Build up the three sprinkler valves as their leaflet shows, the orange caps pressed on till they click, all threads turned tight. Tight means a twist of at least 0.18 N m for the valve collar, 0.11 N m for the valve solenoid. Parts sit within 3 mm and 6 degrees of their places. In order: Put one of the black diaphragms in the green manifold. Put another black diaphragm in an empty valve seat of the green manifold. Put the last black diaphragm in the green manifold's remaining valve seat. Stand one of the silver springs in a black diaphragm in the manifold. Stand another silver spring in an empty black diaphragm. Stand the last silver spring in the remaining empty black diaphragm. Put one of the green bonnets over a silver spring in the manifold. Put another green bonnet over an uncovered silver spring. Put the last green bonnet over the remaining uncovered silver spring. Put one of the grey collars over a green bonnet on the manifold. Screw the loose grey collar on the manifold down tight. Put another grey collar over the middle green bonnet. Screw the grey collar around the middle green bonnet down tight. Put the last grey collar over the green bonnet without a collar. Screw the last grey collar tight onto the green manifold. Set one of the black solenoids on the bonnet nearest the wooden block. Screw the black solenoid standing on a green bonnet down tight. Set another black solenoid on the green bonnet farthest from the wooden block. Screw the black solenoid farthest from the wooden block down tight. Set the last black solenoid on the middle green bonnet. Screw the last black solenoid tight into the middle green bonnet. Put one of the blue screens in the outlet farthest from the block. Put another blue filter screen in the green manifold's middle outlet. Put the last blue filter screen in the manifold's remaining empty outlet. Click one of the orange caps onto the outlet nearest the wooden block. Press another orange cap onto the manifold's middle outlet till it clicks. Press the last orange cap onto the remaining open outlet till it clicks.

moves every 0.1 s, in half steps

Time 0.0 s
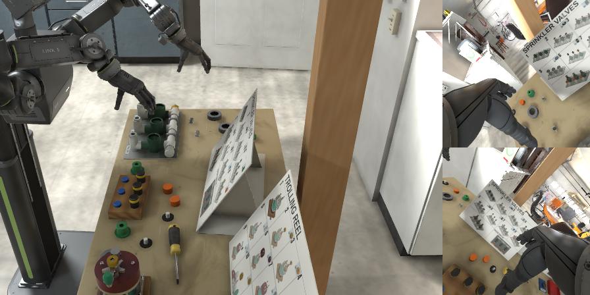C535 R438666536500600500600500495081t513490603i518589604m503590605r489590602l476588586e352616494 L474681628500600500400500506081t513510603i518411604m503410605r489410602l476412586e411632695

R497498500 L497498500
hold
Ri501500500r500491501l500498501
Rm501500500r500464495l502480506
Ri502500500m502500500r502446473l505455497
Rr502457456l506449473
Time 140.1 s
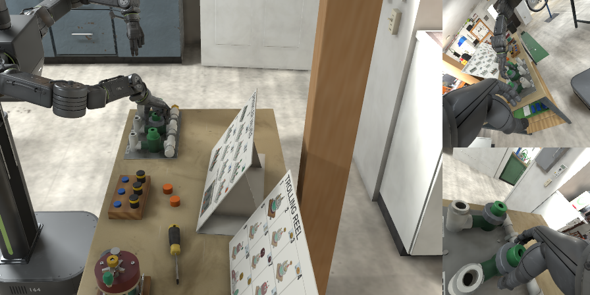C535 R437734634500600500580500560068t513499605i520580606m506579605r491534555l482533550e387669554 L408700713500600500472500596032t513483605i520439605m506439605r491466555l482468550e336658767

hold
Rt500501500i500499500m499497500
R497496498t500504500i500496500m499495500
R497498498m500495500
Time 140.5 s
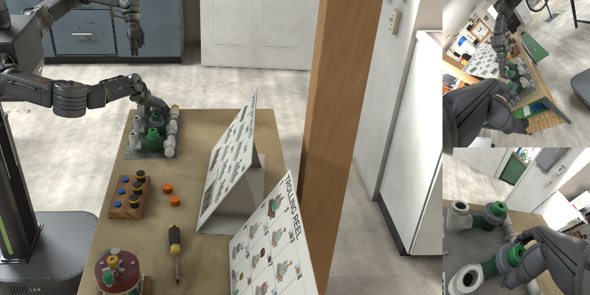C535 R437734634500600500580500560062t513501605i520577606m505576605r491534555l482533550e387669554 L408700713500600500472500596032t513483605i520439605m506439605r491466555l482468550e336658767

Rt500504500i500497500m500495500
R498500499t500504500i500497500m500495500
Rt500504500i500496500m500495500
Rt500504500m500501500
R497500498500504500500t500499500i500496500m500501500
R497500498500520500500i500496500
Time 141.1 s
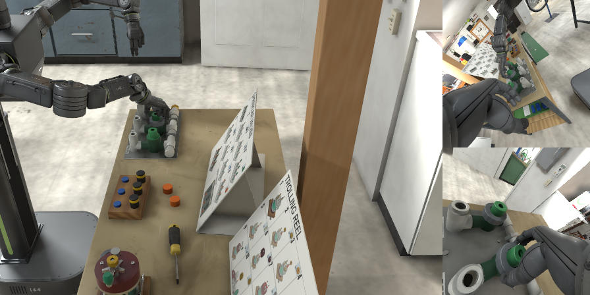C535 R437734634500600500581500559055t513505605i520573606m505574606r491534555l482533550e387669554 L408700713500600500472500596032t513483605i520439605m506439605r491466555l482468550e336658767

R498500499500542500500t500507500i500498500m500495499
R498500499500558500500t501522498i499491500m500488498r500500498l500500498
R498498496501566498500t502534493i499484498m500483496
R498498496500568497500t505536492i498482498m499482496r500500497l501500498e514510535
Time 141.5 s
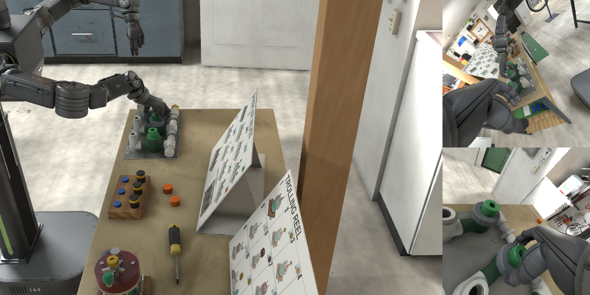C535 R437734634499600500593501537051t508508604i521571606m506572605r491534554l482533549e388671557 L408700713500600500472500596032t513483605i520439605m506439605r491466555l482468550e336658767

R500498497500568497500t509536491i497481497m498480495l501500498
R498498496500492500500t513536491m498479495r500500498
Rt518536491r500500498l500500498
Rt521537490m497479495r500500498l500500498
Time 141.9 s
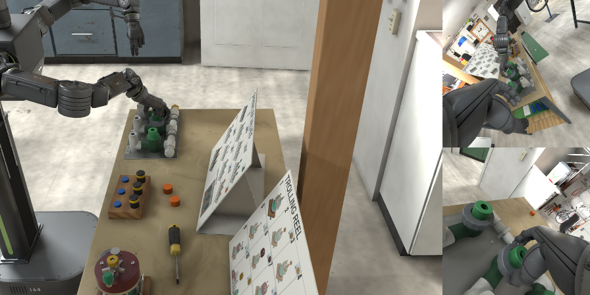C535 R437734635500600500596500527050t505509604i522570605m507572605r492534551l482533546e388672558 L408700713500600500472500596032t513483605i520439605m506439605r491466555l482468550e337658767

hold
Rt515537490i496481497r500500498l500501498
Rt511528494i497485498m499484497l500500499
R500498497500500500500t504510500i499495500m500494500r500501500
